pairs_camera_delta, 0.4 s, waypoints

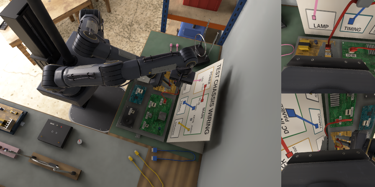R 198 -36 981, 1 50 86, -95 -27 17, 2. L 167 -46 1105, 73 50 46, -32 85 -41, 17. Base. Camera 1029, -3 -44 -90

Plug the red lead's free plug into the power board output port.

R: position x=+0 y=+0 z=+0 grip=-2 | L: position x=+1 y=+5 z=+9 grip=-17 | base forward=+0 left=+0 turn_left=+0.0
